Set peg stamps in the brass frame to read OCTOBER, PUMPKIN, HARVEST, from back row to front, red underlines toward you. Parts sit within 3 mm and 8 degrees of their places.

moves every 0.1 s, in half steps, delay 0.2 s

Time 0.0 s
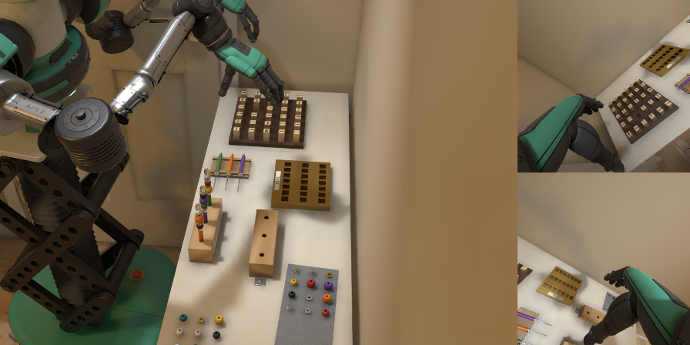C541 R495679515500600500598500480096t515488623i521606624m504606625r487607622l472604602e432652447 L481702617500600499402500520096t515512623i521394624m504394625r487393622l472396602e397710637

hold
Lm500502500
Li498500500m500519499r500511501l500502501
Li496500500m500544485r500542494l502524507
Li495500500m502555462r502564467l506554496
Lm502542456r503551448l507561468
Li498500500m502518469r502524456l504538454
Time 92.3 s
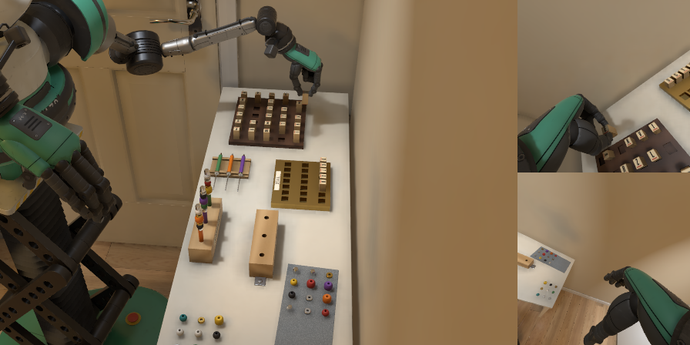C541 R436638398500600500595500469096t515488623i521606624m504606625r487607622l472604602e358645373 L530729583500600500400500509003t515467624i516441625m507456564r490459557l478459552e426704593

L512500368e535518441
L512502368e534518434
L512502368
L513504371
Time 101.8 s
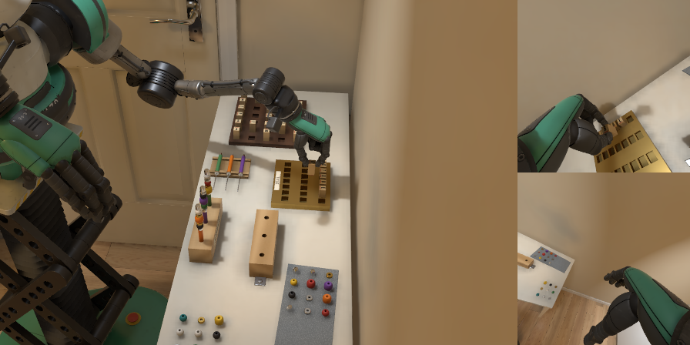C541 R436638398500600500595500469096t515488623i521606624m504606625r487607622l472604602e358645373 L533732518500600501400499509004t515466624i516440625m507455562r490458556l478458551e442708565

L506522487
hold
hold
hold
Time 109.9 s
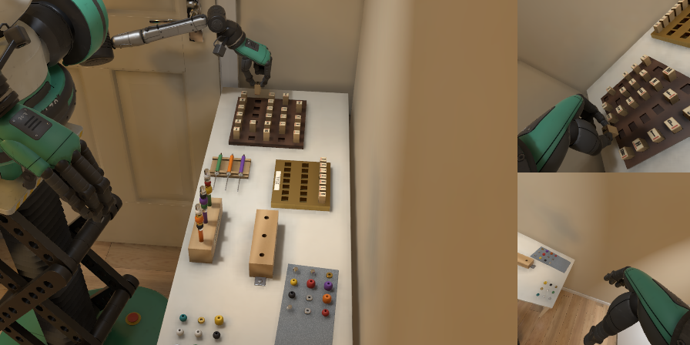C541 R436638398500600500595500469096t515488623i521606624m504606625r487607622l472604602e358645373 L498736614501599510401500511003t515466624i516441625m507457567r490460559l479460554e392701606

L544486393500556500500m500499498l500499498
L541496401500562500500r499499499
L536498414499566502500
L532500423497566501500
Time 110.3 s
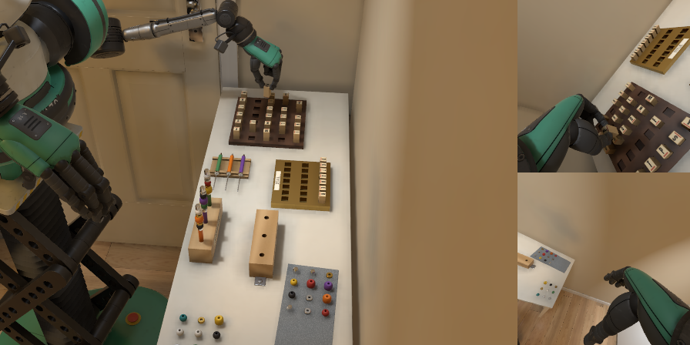C541 R436638398500600500595500469096t515488623i521606624m504606625r487607622l472604602e358645373 L506730595504599510409500542003t515466624i516441625m507456564r490459557l479459552e403697609

L530500427498566499500m500499499r500499499l500499500
L530500429498566499500
L531500428498568499500
L534500424498568499500
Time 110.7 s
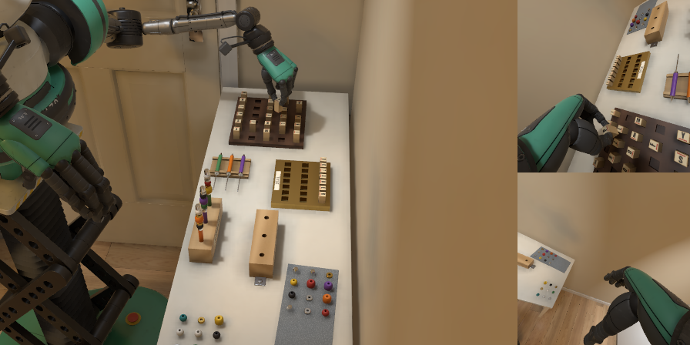C541 R436638398500600500595500469096t515488623i521606624m504606625r487607622l472604602e358645373 L513730579508599507438499578004t515466624i516441625m507455563r490458556l478458551e417691609

L537504415498566499500
L541506401498562499500
L542512396500554500500
L541518405500540500500
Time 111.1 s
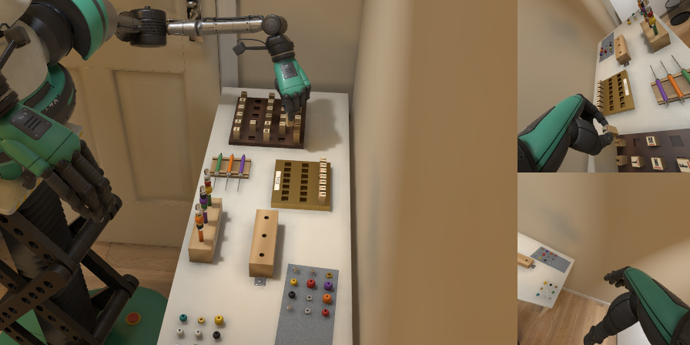C541 R436638398500600500595500469096t515488623i521606624m504606625r487607622l472604602e358645373 L520731563510600502481500598004t515466624i516441625m507455563r490457556l478458551e435691599

L530524429498526499500
L516526460498514499500
L506520487
L501510498500502500500
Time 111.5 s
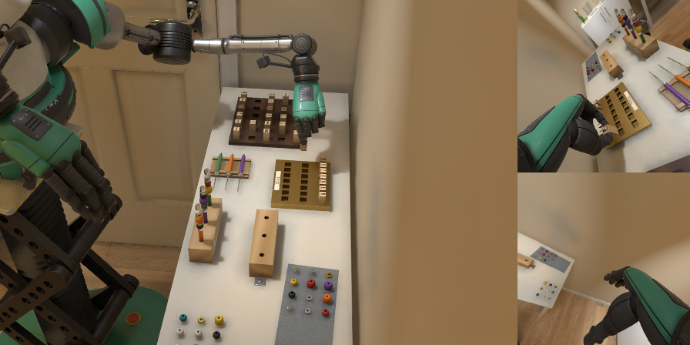C541 R436638398500600500595500469096t515488623i521606624m504606625r487607622l472604602e358645373 L527735545510600499507500600004t515466624i516441625m507455563r490457556l478458551e447692586

hold
hold
hold
L501510503
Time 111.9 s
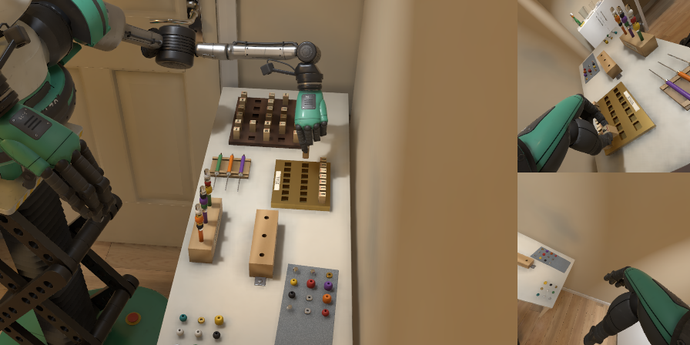C541 R436638398500600500595500469096t515488623i521606624m504606625r487607622l472604602e358645373 L527737544510600499509500600004t515466624i516441625m507455563r490457556l478458551e448692585

L501520506
L500528504
L501528503
L500526500
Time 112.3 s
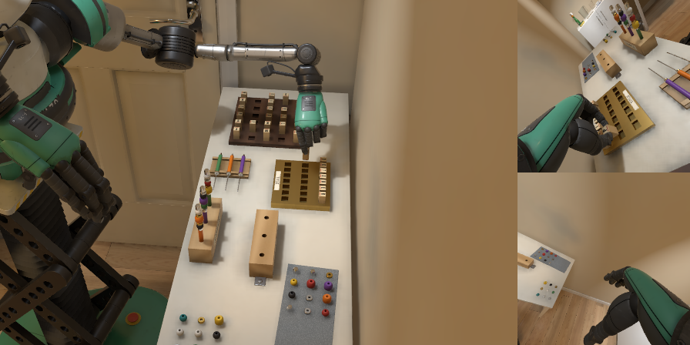C541 R436638398500600500595500469096t515488623i521606624m504606625r487607622l472604602e358645373 L528740545509600499509500600004t515466624i516441625m507455563r490457556l478458551e447693584

L500520500
L500516500
L500512500
L500508500
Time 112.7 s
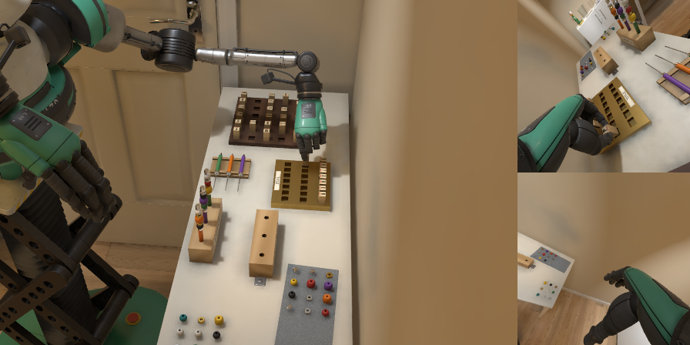C541 R436638398500600500595500469096t515488623i521606624m504606625r487607622l472604602e358645373 L528745545509600499509500600004t515466624i516441625m507455563r490457556l478458551e447694583

hold
hold
hold
L500502500t501493498i501507498
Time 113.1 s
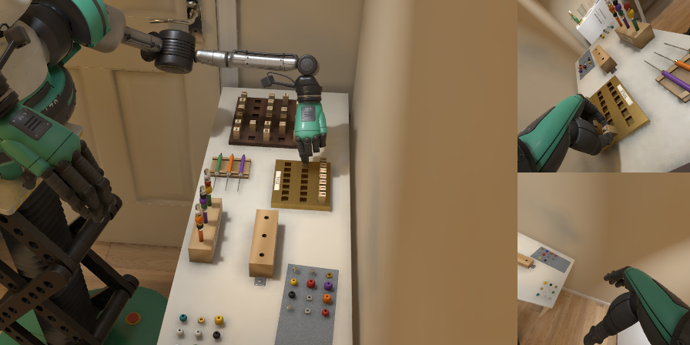C541 R436638398500600500595500469096t515488623i521606624m504606625r487607622l472604602e358645373 L528746545510600499509500600004t515466624i516441625m507455563r490457556l478458551e447694583

L500506500t500501500i500501500
L500506500i500499500
L499504502t500501500i500498500
Lt500501500i500498500
L500500500t500503500i499498500
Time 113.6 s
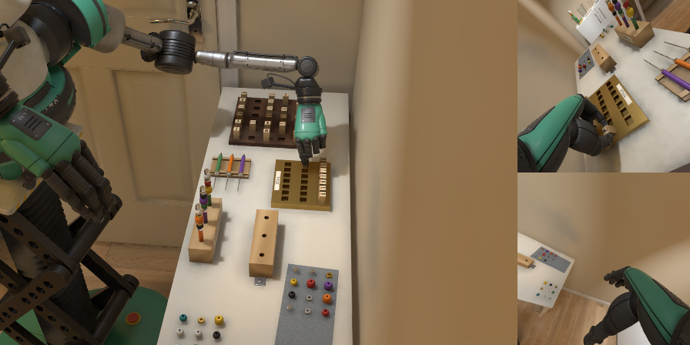C541 R436638398500600500595500469096t515488623i521606624m504606625r487607622l472604602e358645373 L528747545510600499509500600007t515468624i516439626m507455563r490457556l478458551e447694583

Lt500504500i499496500m500502503r500500503l501502502
L500496500m500501504r500501504l500501502
L500482500m499501507r500503504l501502505
L498466503i500499500m499500504r500502505l500500504
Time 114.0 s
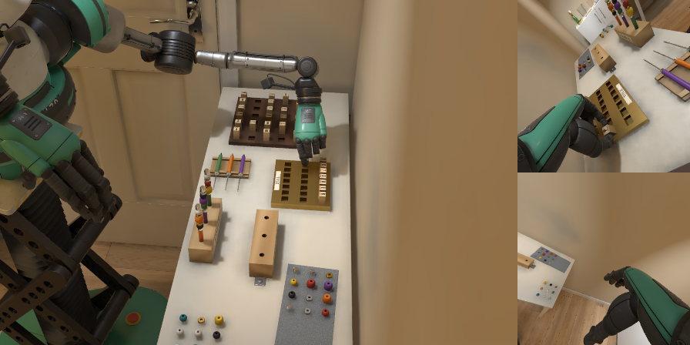C541 R436638398500600500595500469096t515488623i521606624m504606625r487607622l472604602e358645373 L528747545510600499509500600011t515472624i515435626m507456565r490458559l478459553e447694583

L494454517500494500500r500500504l500501503
L488450537500484500500m500500502r500500504l500500502
L480458570499470502500l500500502
L474472594499458502500m500500502r500500502
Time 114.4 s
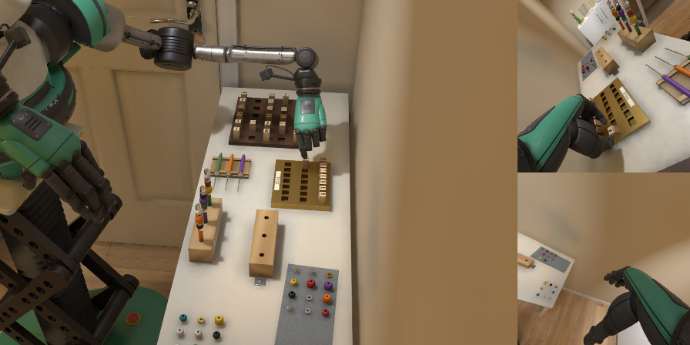C541 R436638398500600500595500469096t515488623i521606624m504606625r487607622l472604602e358645373 L527739549510600500504500600012t515472624i515434626m506456569r490459564l478460557e445693588

L473486599500450504500m500500502
L476494587500446504500m500500502r500500501l501500501
L477498573500444504500m500500502
L480498565498442503500m500500502l500501501
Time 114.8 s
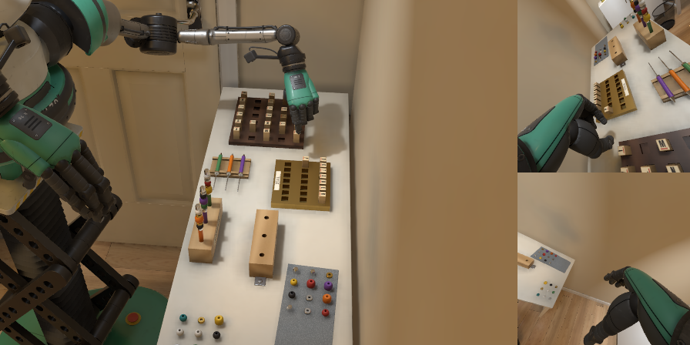C541 R436638399500600500595500469096t515488623i521606624m504606625r487607622l472604602e358645373 L521736567507600502471500596012t515472624i515434626m506457572r490460566l478460559e432691602

L482498562498442503500l500501501
L485500561498442503500
L483500560498444503500
L482500562499444502500
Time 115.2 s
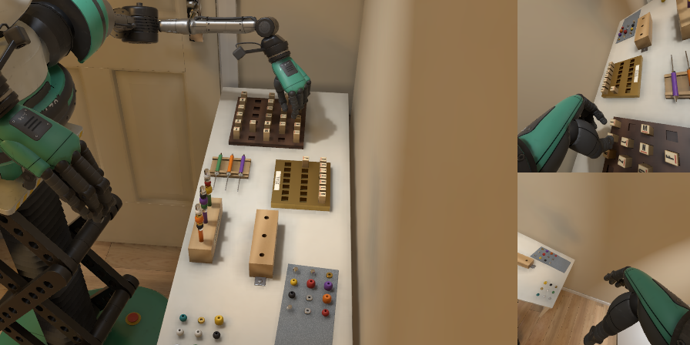C541 R436638398500600500595500469096t515488623i521606624m504606625r487607622l472604602e358645373 L518735581504600503435500576012t515472624i515434626m506457574r490460566l479461560e420689610

L482500566499442502500
L480500573496442502500
L476502584496444502500
L472508593497446501500
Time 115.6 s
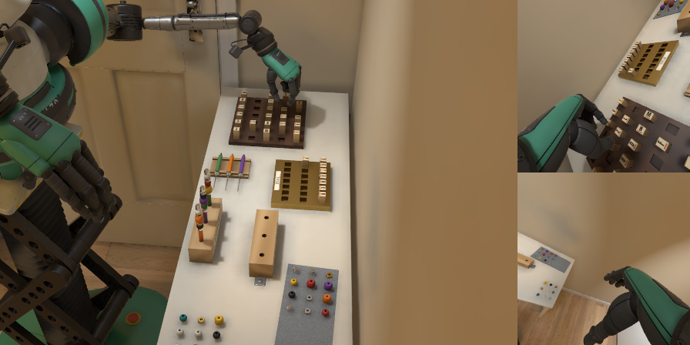C541 R436638398500600500595500469096t515488623i521606624m504606625r487607622l472604602e358645373 L514735594501600502410500544012t515472624i515434626m506457574r490460566l479461560e409690612

L473518592499456502500
L479526579499470502500
L487528551500482500500
L494526525500490500500
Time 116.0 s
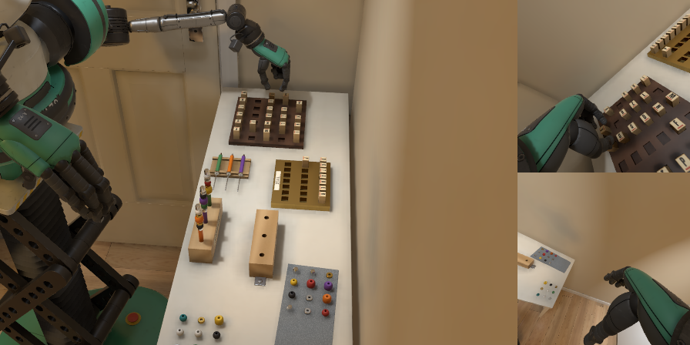C541 R436638398500600500595500469096t515488623i521606624m504606625r487607622l472604602e358645373 L509739612500600500401500514012t515472624i515434626m506457574r490460566l479461560e401693611

L498516506
hold
L498500499
hold
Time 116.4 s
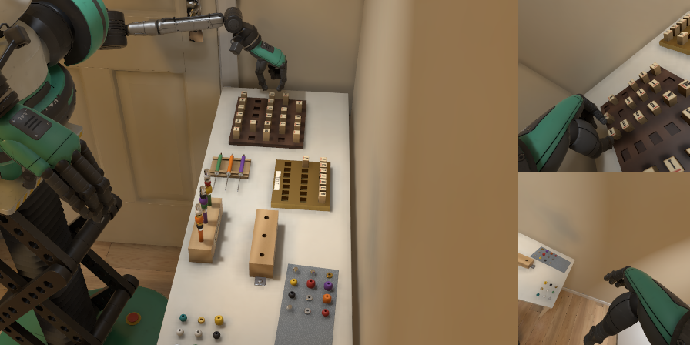C541 R436638398500600500595500469096t515488623i521606624m504606625r487607622l472604602e358645373 L508742615500600500400500509012t515472624i515434626m506457574r490460566l479461560e400694611

L500502500
L500508500
L499514502500498500500
L499518502
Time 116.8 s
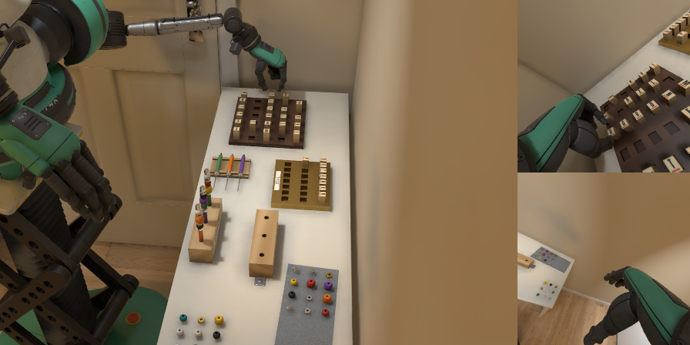C541 R436638398500600500595500469096t515488623i521606624m504606625r487607622l472604602e358645373 L508743615500600500400500510012t515472624i515434626m506457574r490460566l479461560e400695610

L500518500
L500516500
L500514500
L500508500
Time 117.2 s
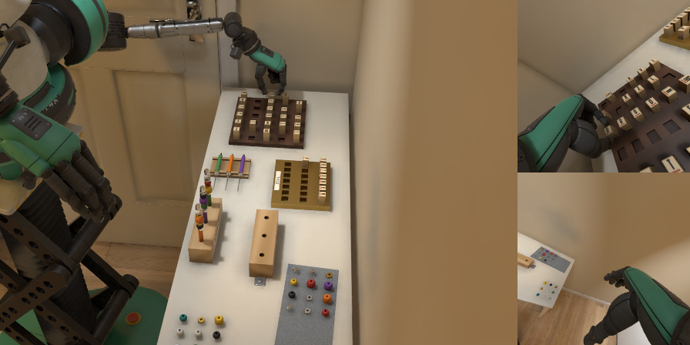C541 R436638398500600500595500469096t515488623i521606624m504606625r487607622l472604602e358645373 L508747615500600500400500509012t515472624i515434626m506457574r490460566l479461560e400696610

L500504500
hold
hold
hold
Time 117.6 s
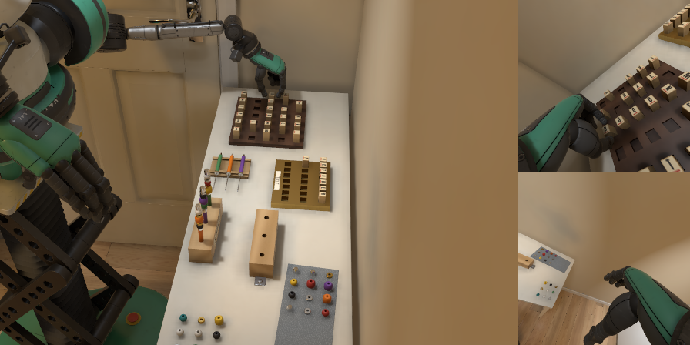C541 R436638398500600500595500469096t515488623i521606624m504606625r487607622l472604602e358645373 L507748615500600500400500509012t515472624i515434626m506457574r490460566l479461560e400696609

Lt500495500i500506500
hold
Li501507500
Lt500496500i501507500
Lt500499500i500503499
Lt501494498i501507497m500500499r500500499l500500499
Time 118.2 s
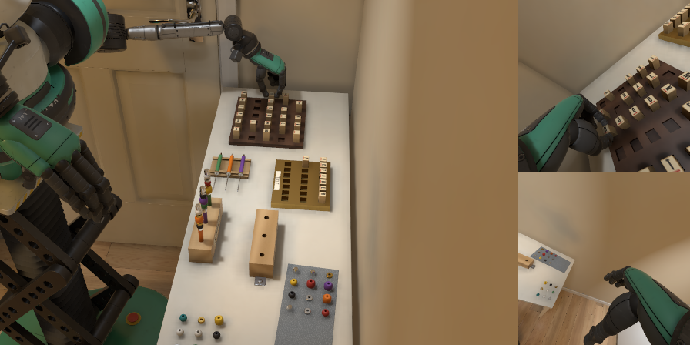C541 R436638398500600500595500469096t515488623i521606624m504606625r487607622l472604602e358645373 L508748615500600500400500509006t515468624i515439626m506457574r490460566l479461560e400696609

Lt502488496i502512495m500500497r500500497l501500497
Lt502485495i502514495
L500494500m500500497r500500497l501499497
L500486500m500500497r500500497l501500497
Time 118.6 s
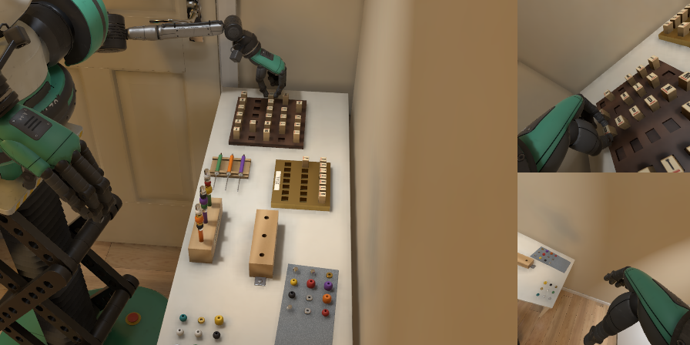C541 R436638398500600500595500469096t515488623i521606624m504606625r487607622l472604602e358645373 L508748615500600500400500509004t515468624i516441625m506456572r490460564l479461558e400696609

L500468500m500500497r500500497l500500498
L500446500m500500497r500500497l500500498
L503434488
L508436469m500500497r500499497l500499498
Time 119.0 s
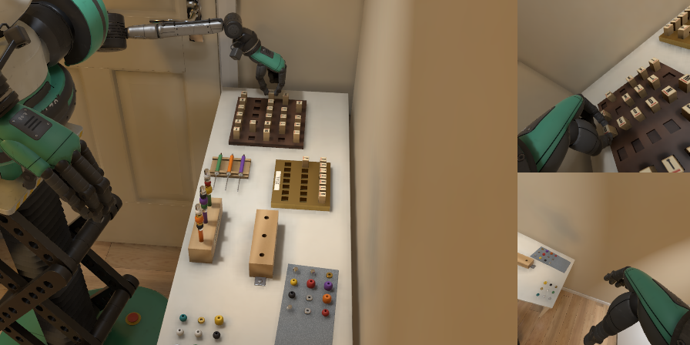C541 R436638398500600500595500469096t515488623i521606624m504606625r487607622l472604602e358645373 L508744615500600500400500509003t515467624i516441625m507456569r490460561l479461555e400695610

L514450440
L524466409
L530482384m500500497r500499498l500499498
L533492377
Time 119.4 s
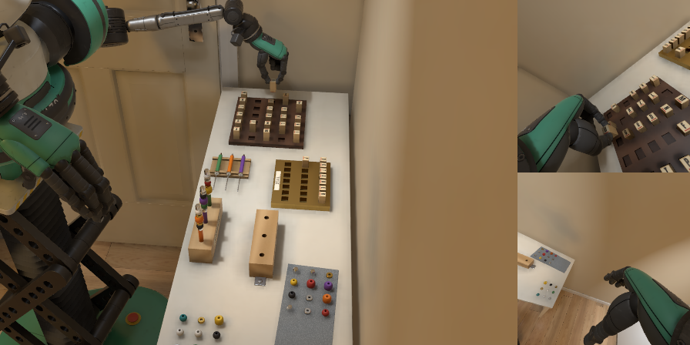C541 R436638398500600500595500469096t515488623i521606624m504606625r487607622l472604602e358645373 L510732607500600500400500508003t515467624i516441625m507456566r490459558l479460553e403693612

L533498377
L532500378m500499499r499498499l500499500
L531500375
L533500377
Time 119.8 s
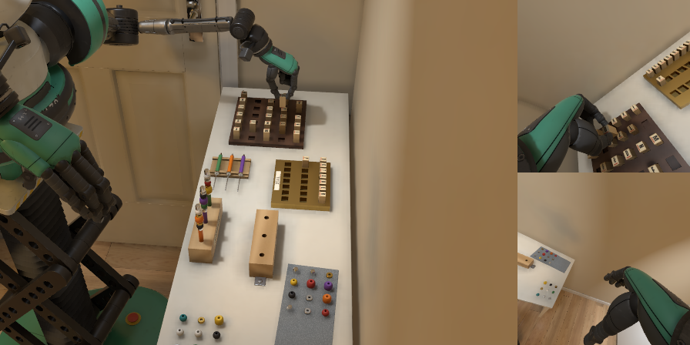C541 R436638398500600500595500469096t515488623i521606624m504606625r487607622l472604602e358645373 L516730582500600501400500508003t515467624i516441625m507456563r490459556l478459551e413692610

L532504378
L531508380
L528514388
L524522406
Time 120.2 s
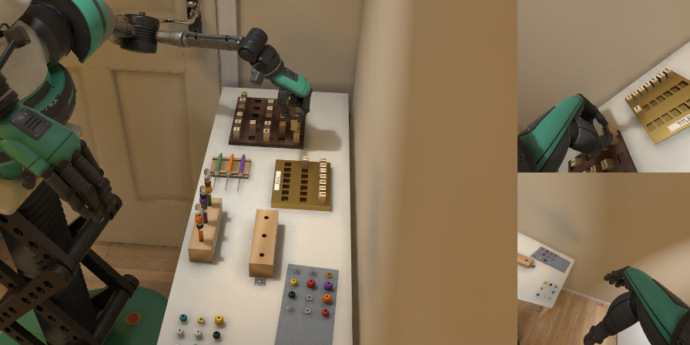C541 R436638398500600500595500469096t515488623i521606624m504606625r487607622l472604602e358645373 L523731557500600501400500508004t515467624i516441625m507455563r490457556l478458551e427697600

L516526437
L507526467
L503520488
hold
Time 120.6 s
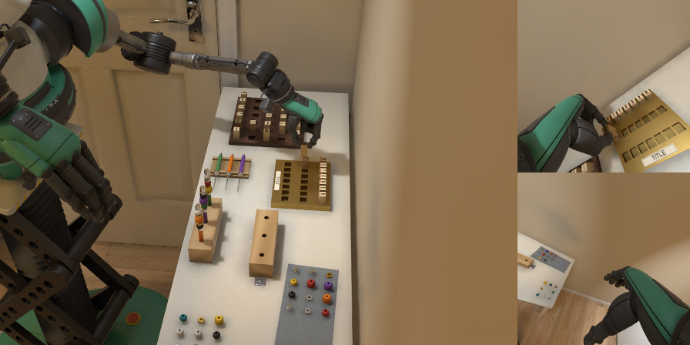C541 R436638398500600500595500469096t515488623i521606624m504606625r487607622l472604602e358645373 L527735540500600501400500509004t515467624i516441625m507455563r490457556l478458551e433702590

L500502500
L499500502
hold
L501506503
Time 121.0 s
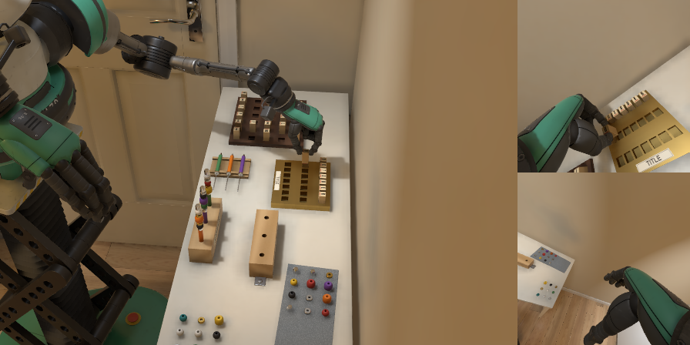C541 R436638398500600500595500469096t515488623i521606624m504606625r487607622l472604602e358645373 L527737539501600500400501509004t515467624i516441625m507455563r490457556l478458551e433702590

L501516503499498502500
L501526503
L502528501
L500526500
L500522500
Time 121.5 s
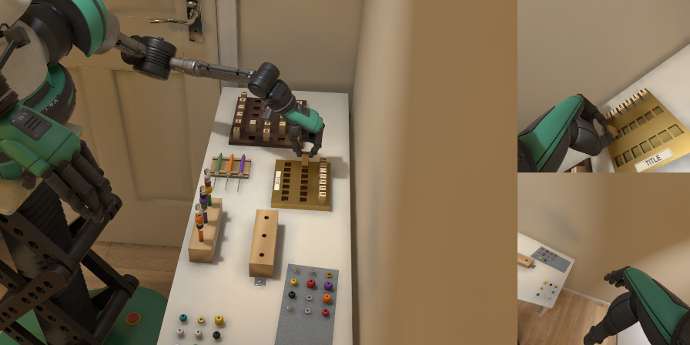C541 R436638398500600500595500469096t515488623i521606624m504606625r487607622l472604602e358645373 L528741540500600500400500508004t515467624i516441625m507455563r490457556l478458551e433703589

L500518500
L500516500
L498512499
hold
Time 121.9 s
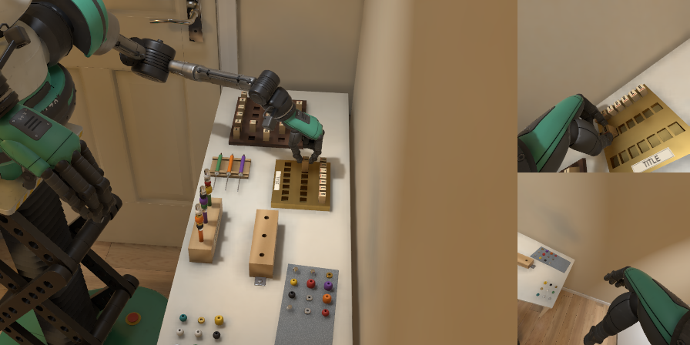C541 R436638398500600500595500469096t515488623i521606624m504606625r487607622l472604602e358645373 L528745540500600500400500508004t515467624i516441625m507455563r490457556l478458551e432704588

L500500500
hold
hold
L500502500t500493498i501507498
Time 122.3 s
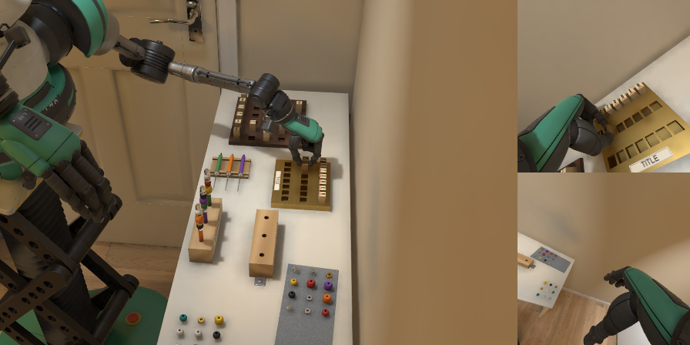C541 R436638398500600500595500469096t515488623i521606624m504606625r487607622l472604602e358645373 L528747540500600500400500508004t515467624i516441625m507455563r490457556l478458551e432704588

L500504500t500499500i500501500
L499506502t500501500i500499500
L499506502t500502500i500499500
Lt500502500i500498500
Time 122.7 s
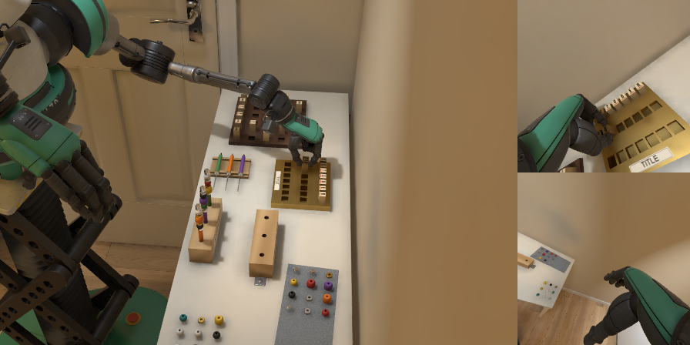C541 R436638398500600500595500469096t515488623i521606624m504606625r487607622l472604602e358645373 L528747540500600500400500508005t515468624i516440626m507455563r490457556l478458551e431704588

Lt500503500i499497500
L500498500t500504500i499495500m500501504r500501504l501502502
L500496500t500503500l500501503
L500484500m500501508r500502507l501502505
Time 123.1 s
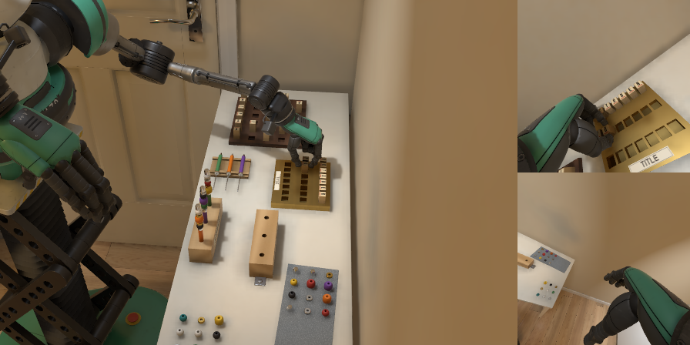C541 R436638398500600500595500469096t515488623i521606624m504606625r487607622l472604602e358645373 L528748540500600500400500508010t515471624i515437626m507455563r490457556l478458551e431705588

L499470502m499500505r500500504l500501504
L493458512500510500500r500499503
L483456523500522500500m500500502r500500502l500500502
L471466538500538500500m500500502
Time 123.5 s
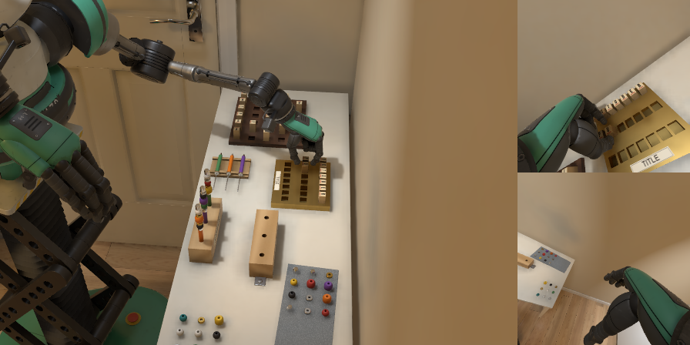C541 R436638398500600500595500469096t515488623i521606624m504606625r487607622l472604602e358645373 L528744540500600500400500508013t515473624i515434626m506456570r490459563l478460556e432703590

L463480548500550500500m500500502l501500502
L465488549500558500500m500500502r500501501
L470494540500562500500m500500502r500501501
L476498534500562500500m500500502r500501501l500501501
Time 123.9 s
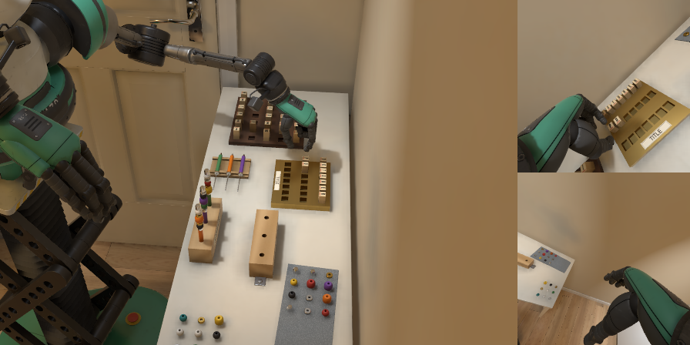C541 R436638398500600500595500469096t515488623i521606624m504606625r487607622l472604602e358645373 L521738548500600500407500536013t515473624i515434626m506457572r490459564l479460558e426694603

L477500533499562502500r500500501
L477498533499560502500r500500501
L478498531500562500500
L478500531500562500500
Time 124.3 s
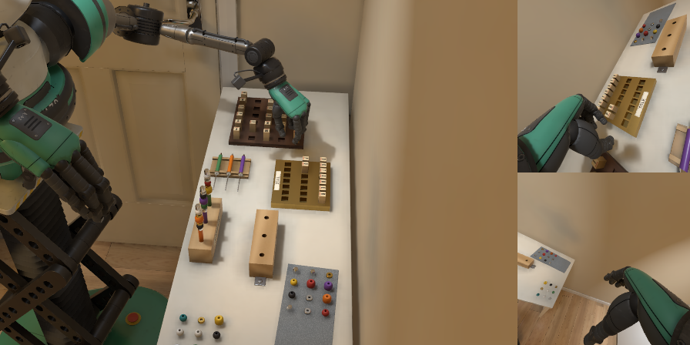C541 R436638398500600500595500469096t515488623i521606624m504606625r487607622l472604602e358645373 L516738555500600500431500572013t515473624i515434626m506457574r490460566l478461560e425687609

L475502532500562500500
L472502537500560500500
L469504542500560500500
L466510547502556501500
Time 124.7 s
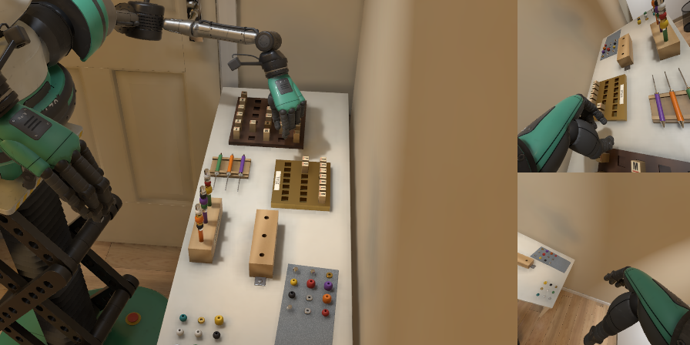C541 R436638398500600500595500469096t515488623i521606624m504606625r487607622l472604602e358645373 L511738562500600500468500595013t515473624i515434626m506457574r490460566l478461560e427686608

L465518549502548501500
L474520538500534500500
L484520521500520500500
L494512506
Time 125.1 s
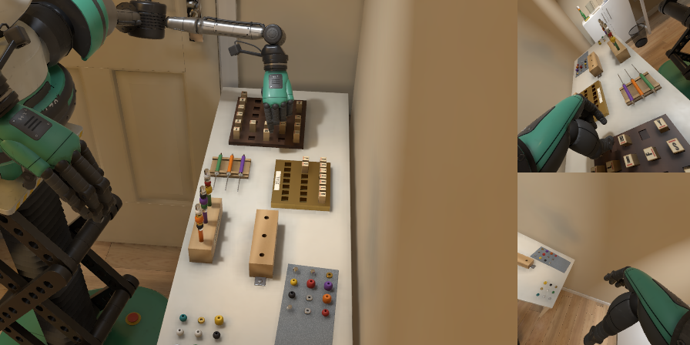C541 R436638398500600500595500469096t515488623i521606624m504606625r487607622l472604602e358645373 L505740571501600500504500600013t515473624i515434626m506457574r490460566l478461560e427685608

hold
L500500500
hold
Lt500498500i500503499
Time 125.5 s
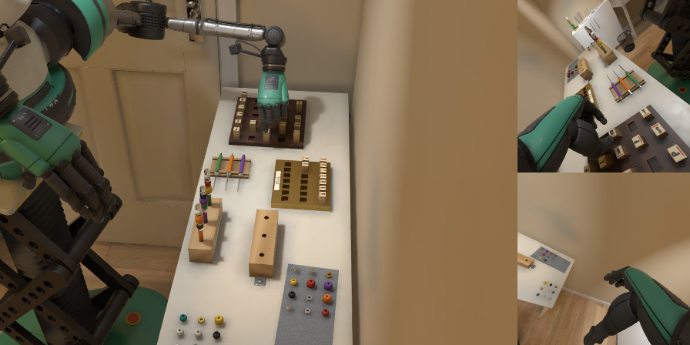C541 R436638398500600500595500469096t515488623i521606624m504606625r487607622l472604602e358645373 L503742573501600500509500600013t515473624i515434626m506457574r490460566l478461560e428686608

L498502503t501497500i501506499
L498506506t501492499i501510498m500500498r500500498l501499498
L498508506t501500500i500501500m500499500r500500501l501500500
L501510503t500500501m500500501r500500501
L500514500t499502501i499495501r500500501l500500501
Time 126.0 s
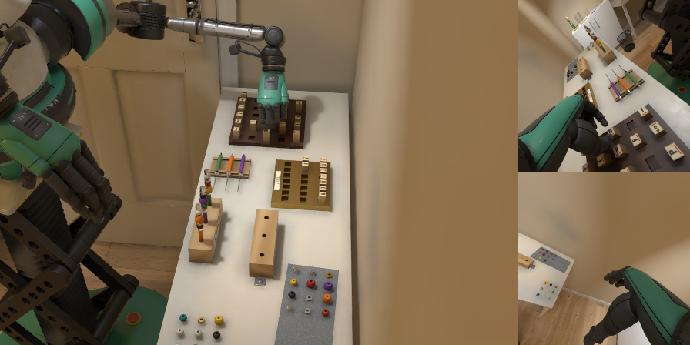C541 R436638398500600500595500469096t515488623i521606624m504606625r487607622l472604602e358645373 L503743574501600500509500600004t516468624i516441624m506457573r490460565l479461559e427686608

L500516500
L500514500
L500510500
L500506500
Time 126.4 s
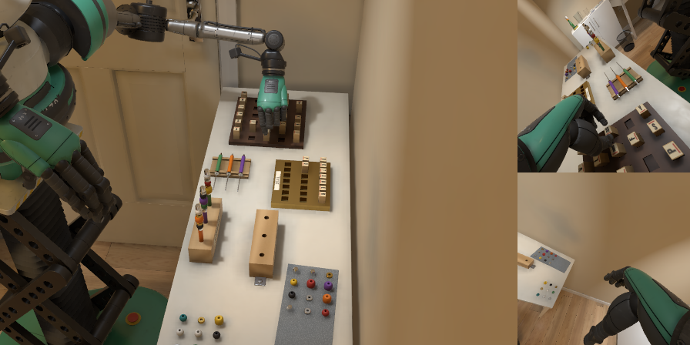C541 R436638398500600500595500469096t515488623i521606624m504606625r487607622l472604602e358645373 L503746574500600500509500600009t515470625i515437625m506457575r490460566l479461560e428687607

L500504500
L500502500
hold
hold
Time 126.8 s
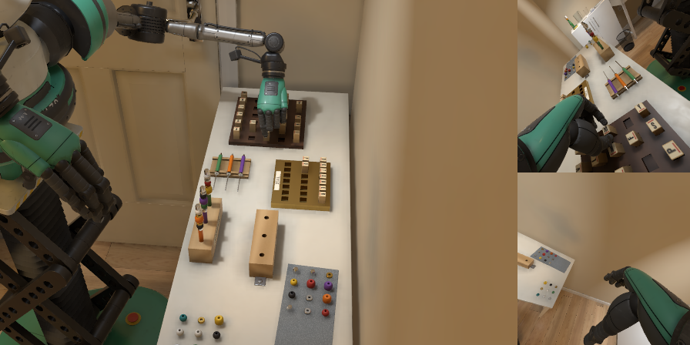C541 R436638398500600500595500469096t515488623i521606624m504606625r487607622l472604602e358645373 L503747574500600500509500600009t515470625i515437625m506457575r490460566l479461560e428688607

Lt500493500i500505500
hold
Lt501493500i501505500
Lt501495498i501504498m500500499
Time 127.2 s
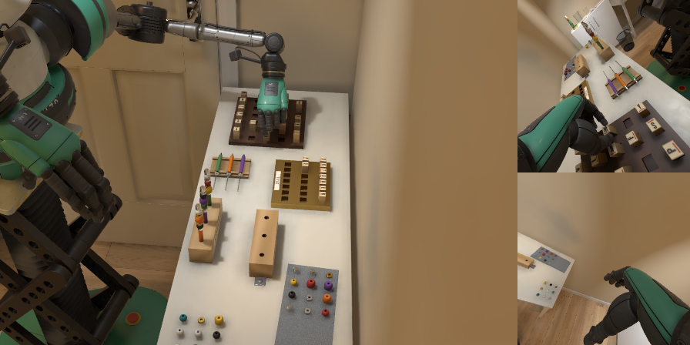C541 R436638398500600500595500469096t515488623i521606624m504606625r487607622l472604602e358645373 L503747574501600500509500600004t515467625i515439626m506457575r490460566l479461560e428688607

Lt501490497i501509497m500500497r500500498l500500498
Lt501485495i502514495r500500497l501500497
L500494500t501485495i502515495m500500497r500500497
L500484500t502485495i503515495m500500497r500500497l501499497
